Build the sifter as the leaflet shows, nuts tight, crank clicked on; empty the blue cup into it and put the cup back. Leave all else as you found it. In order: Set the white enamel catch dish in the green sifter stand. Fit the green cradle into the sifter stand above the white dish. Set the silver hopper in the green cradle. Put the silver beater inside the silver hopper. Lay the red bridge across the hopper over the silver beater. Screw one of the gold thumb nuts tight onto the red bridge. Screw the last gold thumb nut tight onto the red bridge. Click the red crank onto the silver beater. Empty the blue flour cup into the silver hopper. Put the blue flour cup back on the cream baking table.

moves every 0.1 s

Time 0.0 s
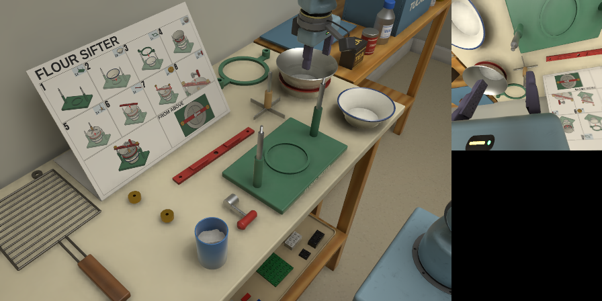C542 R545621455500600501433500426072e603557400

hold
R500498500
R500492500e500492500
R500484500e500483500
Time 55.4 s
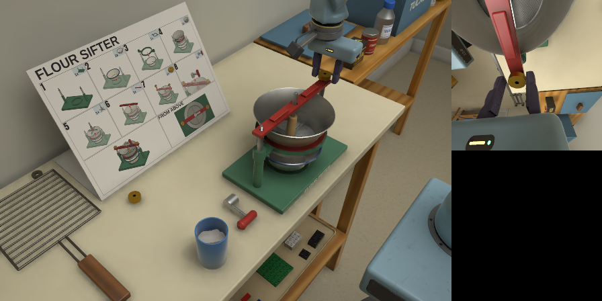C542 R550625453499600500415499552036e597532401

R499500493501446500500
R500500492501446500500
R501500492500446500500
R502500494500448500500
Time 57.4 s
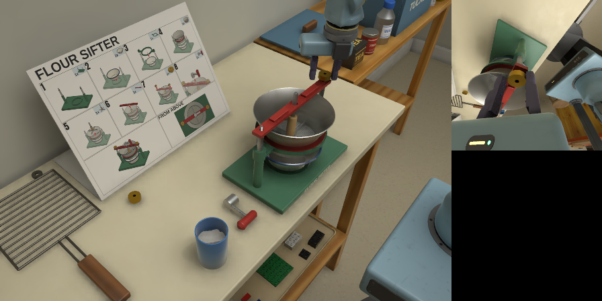C542 R557625451500600500600500501035e607531404

R499500500500497500500
R499500498500516500500
R499500496500532500500
R499500495500542500500
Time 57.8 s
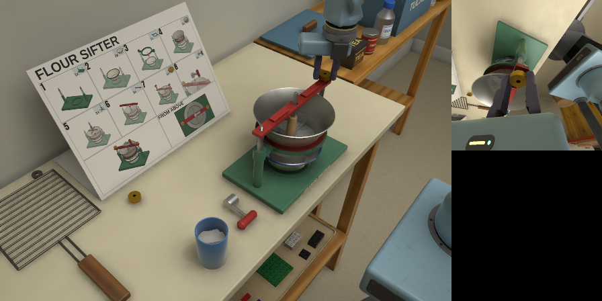C542 R557625450499600500599501483025e607531403

R498500495500548500500
R497500495500549500500
R496500495500550500500
R496500496500550499500
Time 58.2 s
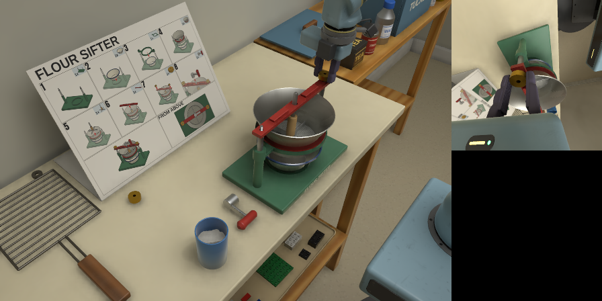C542 R555626448499600501561501421025e606530401

R496500497499549500500
R495500498499549500500
R495500499499550499500
R495500499499550500500
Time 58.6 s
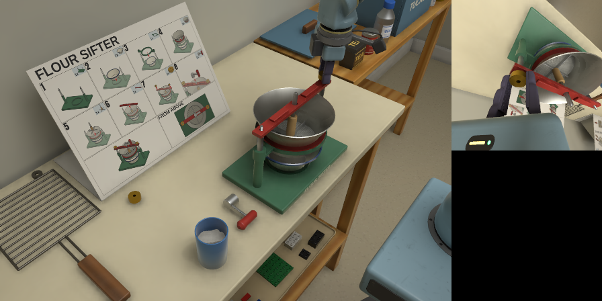C542 R553626448499600501492501400025e604531401

R495500500499551500500
R496500501499551500500
R496500502499551500500
R497500503499551500500
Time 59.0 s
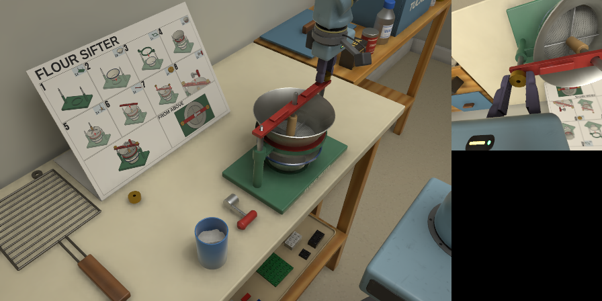C542 R551626449499600501425500433025e601531401

R497500503499553500500
R498500504499552500500
R499500504499552500500
R500500504499553500500
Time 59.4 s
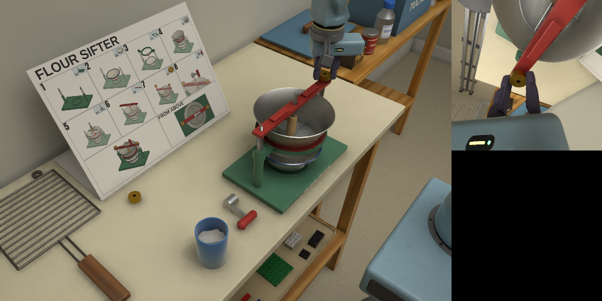C542 R551626451500600501400500506025e599532401

R501500504499553500500
R502500503499553500500
R503500503499555500500
R504500502499554501500
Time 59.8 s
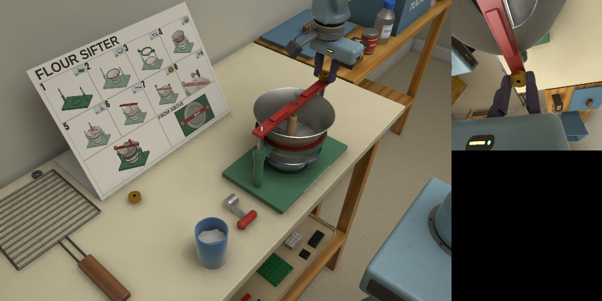C542 R552626453500600501435499576025e597532400

R504500501500555501500
R505500500500554500500
R505500499499553500500
R504500498500552500500
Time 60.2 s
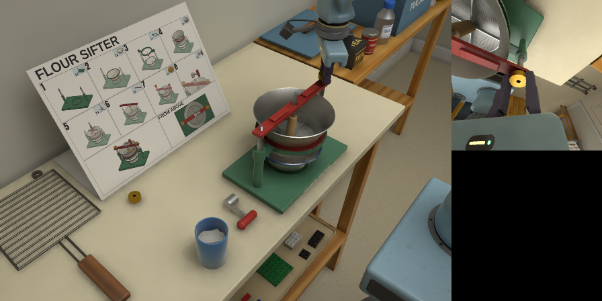C542 R554626454500600500511500599025e596532398

R504500497500547500500
R503500497500542501500
R502500498500527500500
R500500499500510500500
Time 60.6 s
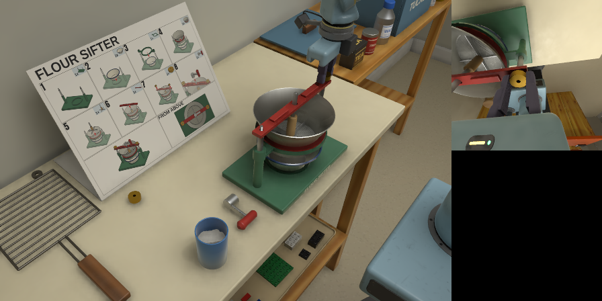C542 R556626453500600501564500577025e596532396

hold
hold
R499500499500500500511
Re503500503
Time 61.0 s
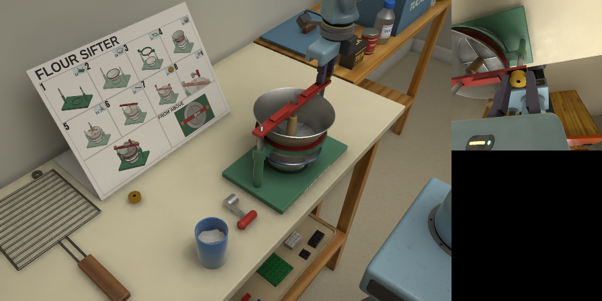C542 R556626453500600501566500575025e596532396

hold
hold
R499500500500494501500
R498500502500480501500
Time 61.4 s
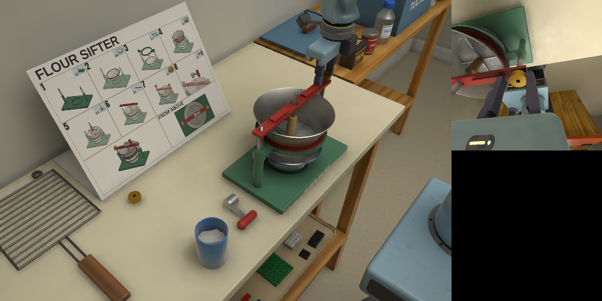C542 R556626453499600501564500577036e597532397

R497500504500466500500
R494499504500456500500
R493499502500450500500
R493500500500447500500
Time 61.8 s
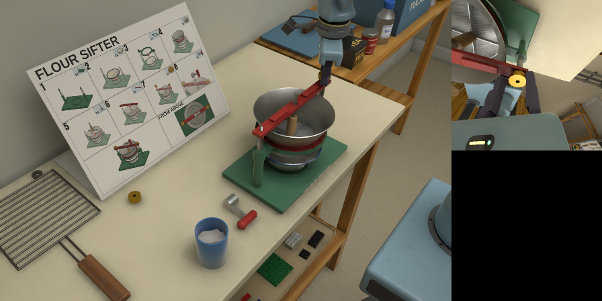C542 R554625454499600500508500600036e597532399

R493501499500446500500
R494501498500446500500
R494500496500446500500
R495500495500446500500
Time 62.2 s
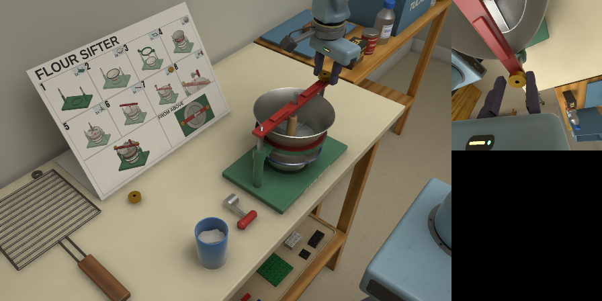C542 R551626454499600500434500575036e597532401

R496500494501445500500
R497500493501447500500
R498500492500446500500
R500500493500446500500
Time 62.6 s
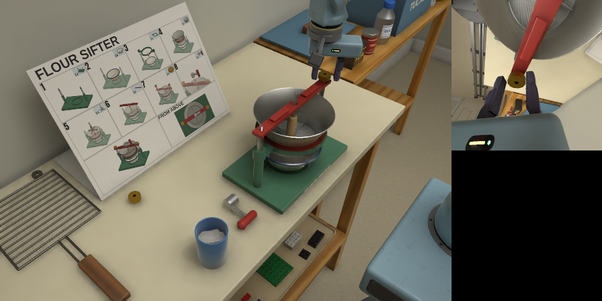C542 R550626451499600500400499502036e599532401

R502500493500447500500
R503500493500449500500
R504500494500448500500
R506500496500449500500
